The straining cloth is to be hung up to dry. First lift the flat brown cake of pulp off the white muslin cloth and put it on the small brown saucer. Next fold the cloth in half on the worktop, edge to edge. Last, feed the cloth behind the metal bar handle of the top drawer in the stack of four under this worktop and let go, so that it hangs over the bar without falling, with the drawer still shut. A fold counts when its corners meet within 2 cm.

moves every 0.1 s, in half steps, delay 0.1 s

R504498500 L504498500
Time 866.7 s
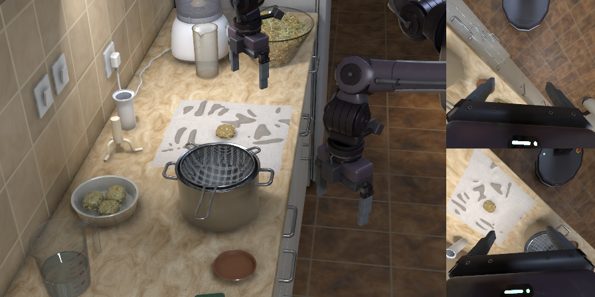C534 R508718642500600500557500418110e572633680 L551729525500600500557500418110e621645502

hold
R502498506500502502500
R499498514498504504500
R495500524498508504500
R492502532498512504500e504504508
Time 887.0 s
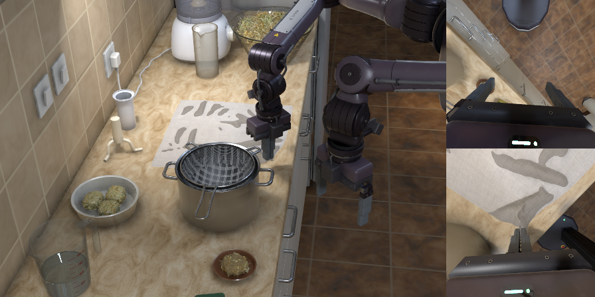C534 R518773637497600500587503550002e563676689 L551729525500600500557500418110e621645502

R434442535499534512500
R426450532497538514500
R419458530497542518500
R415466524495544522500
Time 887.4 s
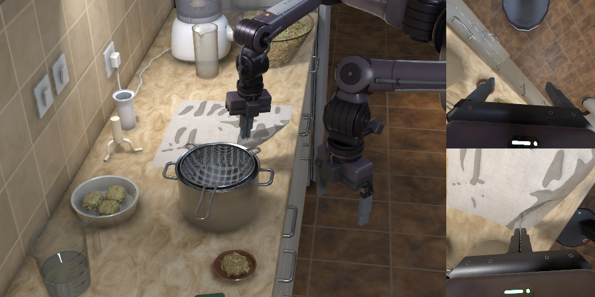C534 R502762645487599500596512524002e565676691 L551729525500600500557500418110e621645502

R413472521493544524500
R409480517491544524500
R407488513487546527500
R404500507486546531500
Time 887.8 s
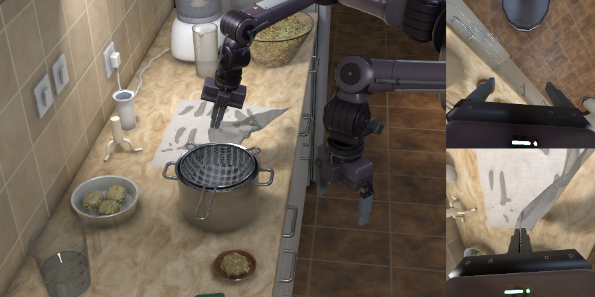C534 R481757649470596501595530489002e563675689 L551729525500600500557500418110e621645502

R406510503486544531500
R410520495482542531500e464498462
R417530490481538529500
R435528489483530525500
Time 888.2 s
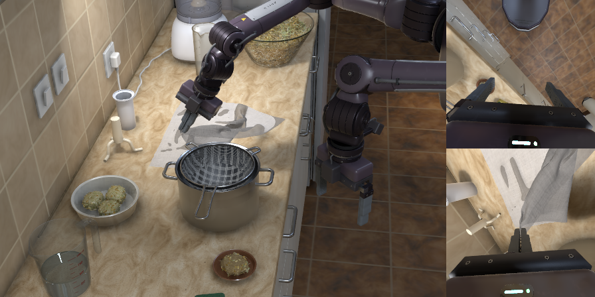C534 R460760649451587503577545455002e557675684 L551729525500600500557500418110e621645502

R457524490487522519500
R480510493493512510500
hold
R504498500
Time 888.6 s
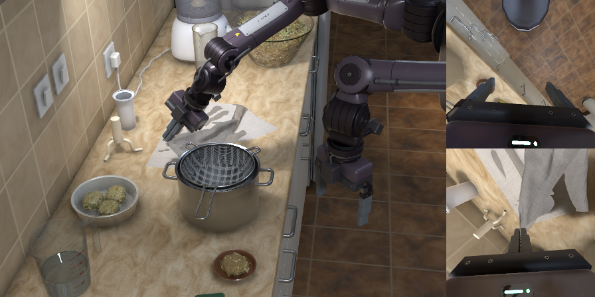C534 R451764648442581504564549441002e553676678 L551729525500600500557500418110e621645502

hold
hold
hold
R490512497
R476526493
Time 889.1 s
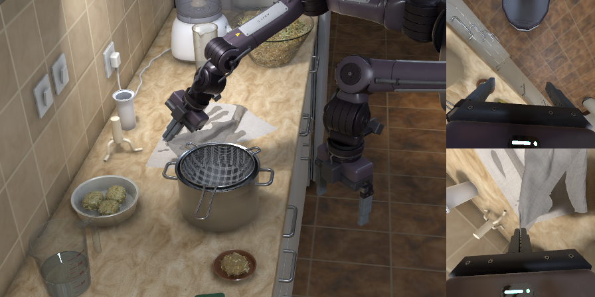C534 R451765648442581504564549441002e553676678 L551729525500600500557500418110e621645502

R465536490
R463540490
R474538493
R484532497
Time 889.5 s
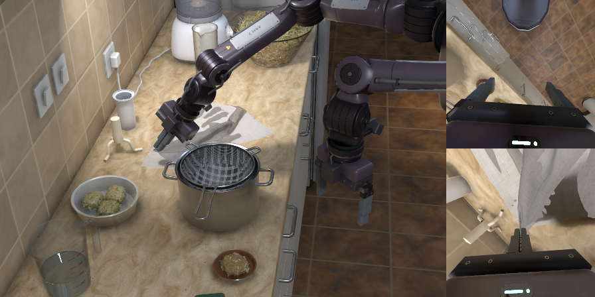C534 R443773646442582504565549441002e547680668 L551729525500600500557500418110e621645502

R490528499
R496524498
R500514498
hold
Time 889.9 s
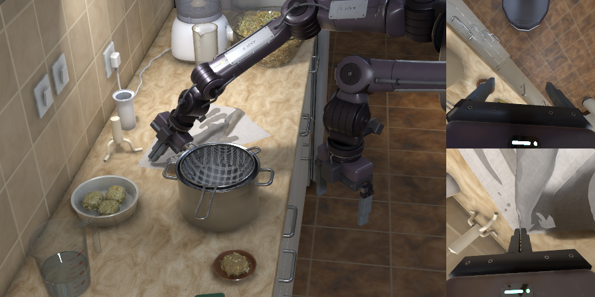C534 R440780646442581504564549441002e544685661 L551729525500600500557500418110e621645502

hold
hold
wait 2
R506496502
hold
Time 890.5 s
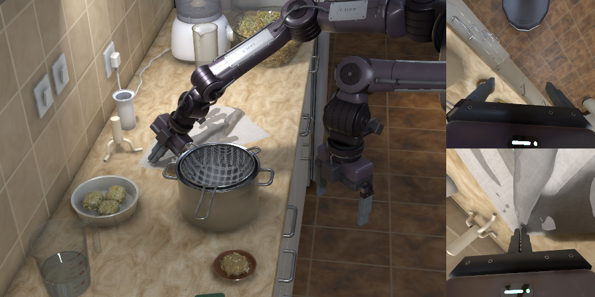C534 R440781646442581504564549441002e544686661 L551729525500600500557500418110e621645502

hold
R504496500
hold
R504496500500502500500
R502496504492512502500
R498496506484522503500
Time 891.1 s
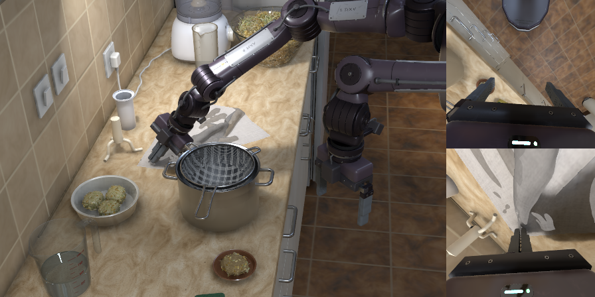C534 R440781646442581504564549441002e544686661 L551729525500600500557500418110e621645502

R499496510482526501500
R498496508480528501500
R498496508480526501500
R500498506482524501514
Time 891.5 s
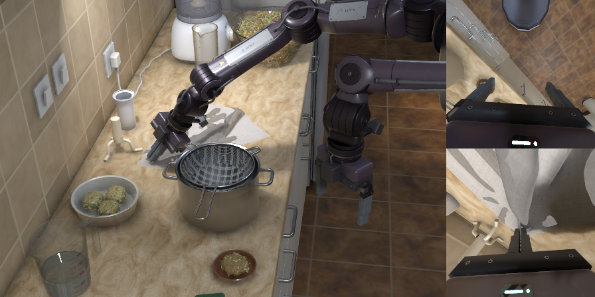C534 R438781648442581504551540424002e544687661 L551729525500600500557500418110e621645502

R502496504490514503500
hold
R504496502500500500500
hold
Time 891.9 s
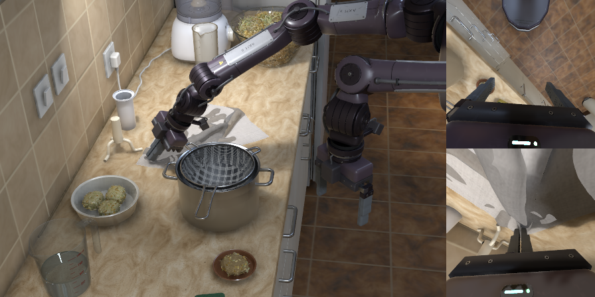C534 R438781649442581504541534416009e545688661 L551729525500600500557500418110e621645502

hold
hold
hold
R508486498500500500503e496492494
R512474497500500500506
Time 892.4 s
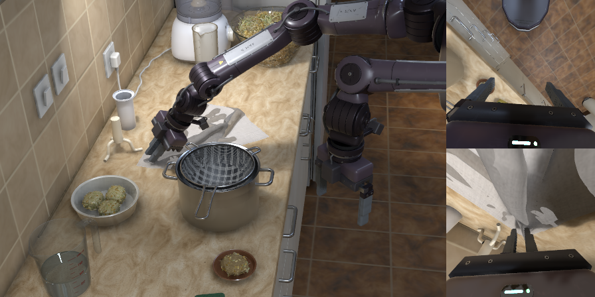C534 R438781649442581504542534416015e545689661 L551729525500600500557500418110e621645502

R516460499
R526454503500502500507
R545450510496510494500
R567448521493520488500
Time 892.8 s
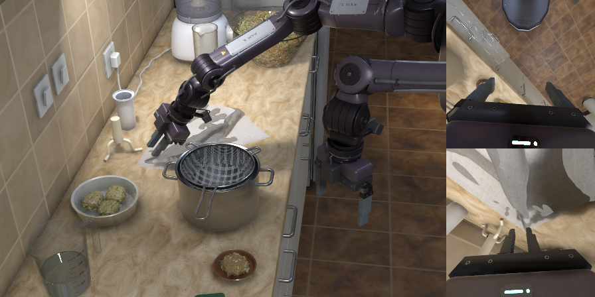C534 R441774649442581504541534415023e547683667 L551729525500600500557500418110e621645502

R588444527491528484500
R602448533487532481500
R612468540485538477500
R618492544485542475500
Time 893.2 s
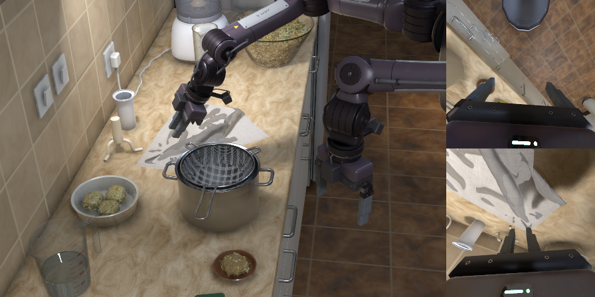C534 R458762654452588508527523407023e556677682 L551729525500600500557500418110e621645502

R618510544485542473500
R619520546485542473500
R619524548485544473500
R621524546485544475500
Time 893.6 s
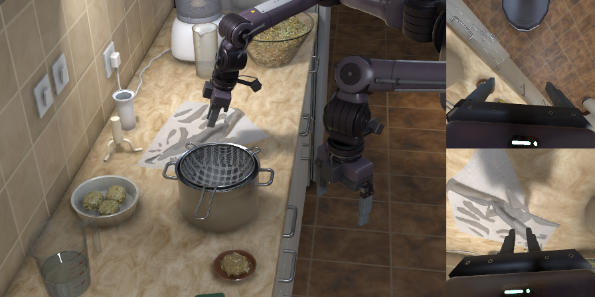C534 R484763664473596509499509400023e566676692 L551729525500600500557500418110e621645502

R618522544485542475500e548502532 Le494502506
R612520540485538475500e548506528
R588514529489530481500
R561510523493522486500
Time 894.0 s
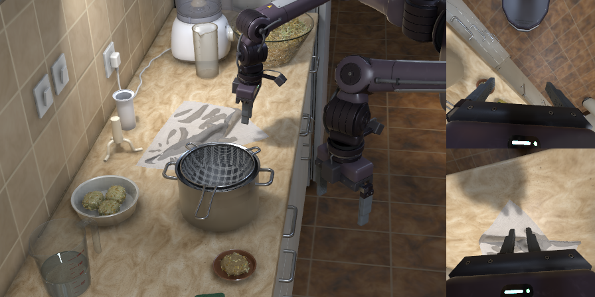C534 R509768674493600503469501405023e578676700 L551729525500600500557500418110e621645502

R533504510496512492500
hold
hold
R502498500
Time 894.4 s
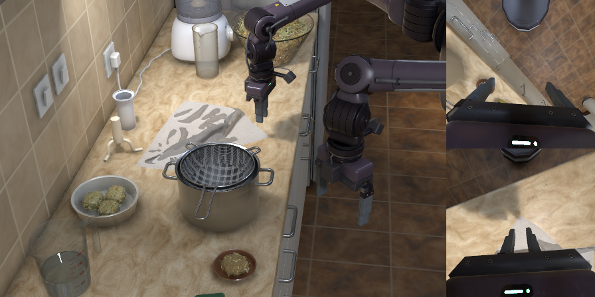C534 R517770677500600500459500409023e582676702 L551729525500600500557500418110e621645502

hold
hold
R504518500
R502538498
R502548498
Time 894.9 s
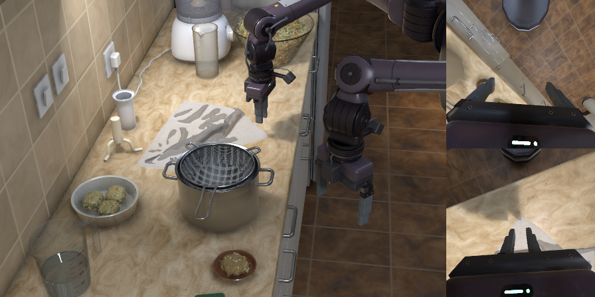C534 R517772677500600500459500409023e582676702 L551729525500600500557500418110e621645502

R502548498
R504538500
R504524500
R504510500
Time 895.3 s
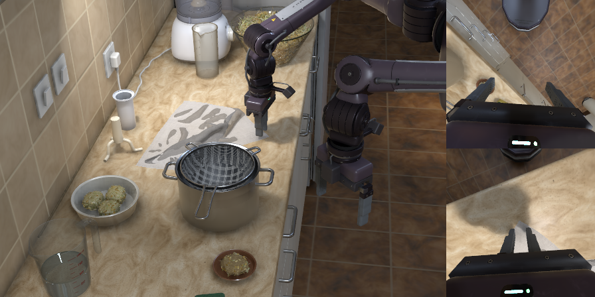C534 R517782676500600500460500409023e578676700 L551729525500600500557500418110e621645502

hold
hold
hold
R502502500500500500490
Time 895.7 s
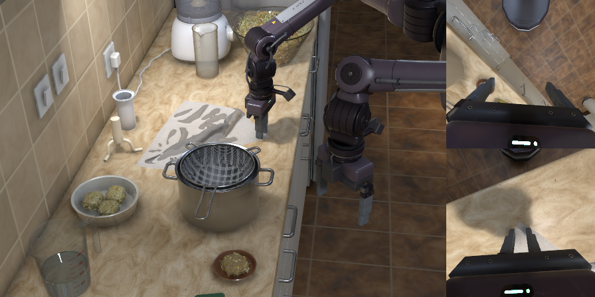C534 R517783676500600500459500409023e577676699 L551729525500600500557500418110e621645502

R502502500500500500490
R502502500500500500490
hold
R504502500500500500493
R504502500500500500493
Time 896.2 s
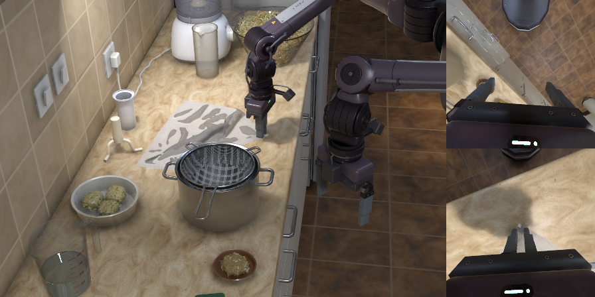C534 R517783676500600500459500409013e577676699 L551729525500600500557500418110e621645502

R504502500500500500493
R504502500500500500495
hold
hold
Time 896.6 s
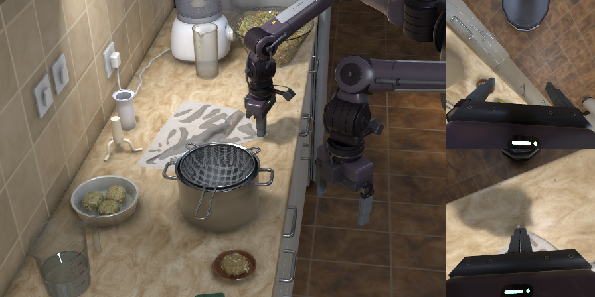C534 R517783676500600500459500409002e577676699 L551729525500600500557500418110e621645502

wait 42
R496476502500492500500
R488448507502482502500
R472430507504466506500
R460422508508450508500
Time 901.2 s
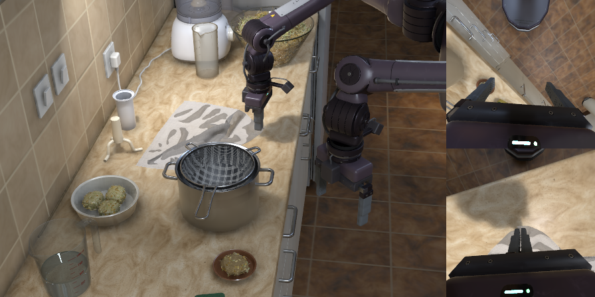C534 R514776677499600501469500405002e579676700 L551729525500600500557500418110e621645502

R454424508508444508500
R452430510510442507500
R451440515512442507500
R449450521516444507500
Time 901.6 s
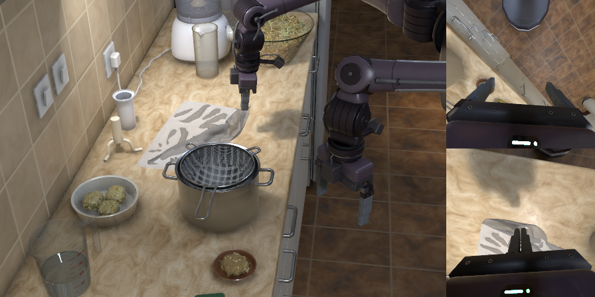C534 R503760680491599506511507401002e578675700 L551729525500600500557500418110e621645502

R449458525518444507500
R451464525518444507500
R451468527518444509500
R451472529518444509500
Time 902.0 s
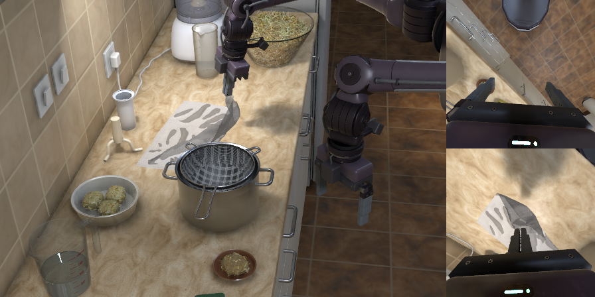C534 R491752685482598513551520416002e574675698 L551729525500600500557500418110e621645502

R452476531520444507500
R452482533524446507500
R452490537528448507500
R452494539528448505500
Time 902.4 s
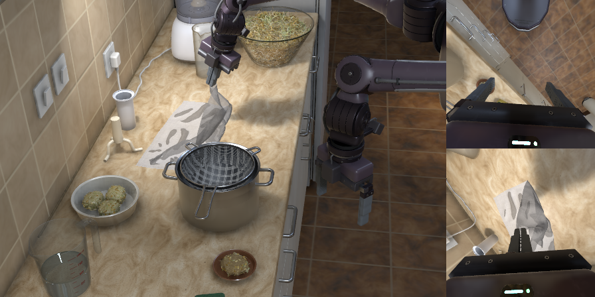C534 R480748693471594519579535449002e572675696 L551729525500600500557500418110e621645502

R456496538530448504500
R458502540530450506500
R462510544532450504500
R466520544534450502500
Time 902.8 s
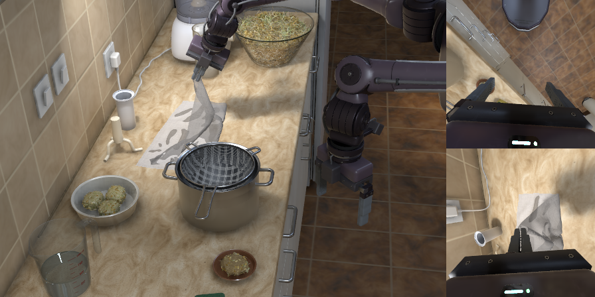C534 R469748702459587526589544491002e571675695 L551729525500600500557500418110e621645502

R472530544536452502500
R476540545538454502500
R480550547538456502500
R486554547534460502500
